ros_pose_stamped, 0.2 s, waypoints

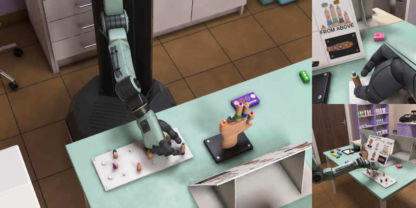R 583 321 52, -7 71 -71, 100 9 0, 14, tips 19 33 149, 21 79 150, 8 52 89, -13 48 80. Base. Camera 1562 367 1562, -60 -8 -79, -14 99 1
pose: {position: {x: 0.5829, y: 0.3210, z: 0.0516}, orientation: {x: -0.623, y: -0.682, z: -0.258, w: 0.284}}
gripper: {position: 0.0137}
thumb: {thumb_x: 0.0194, thumb_y: 0.0328, thumb_z: 0.1490}
index: {index_x: 0.0206, index_y: 0.0788, index_z: 0.1499}
middle: {middle_x: 0.0075, middle_y: 0.0522, middle_z: 0.0895}
ring: {ring_x: -0.0134, ring_y: 0.0483, ring_z: 0.0799}
base: {forward: 0.0000, left: 0.0000, turn_left: 0.000}

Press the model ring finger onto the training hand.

pose: {position: {x: 0.5831, y: 0.3299, z: 0.0419}, orientation: {x: -0.624, y: -0.681, z: -0.259, w: 0.283}}
gripper: {position: 0.0132}
thumb: {thumb_x: 0.0192, thumb_y: 0.0328, thumb_z: 0.1490}
index: {index_x: 0.0203, index_y: 0.0789, index_z: 0.1499}
middle: {middle_x: 0.0074, middle_y: 0.0523, middle_z: 0.0897}
ring: {ring_x: -0.0134, ring_y: 0.0483, ring_z: 0.0803}
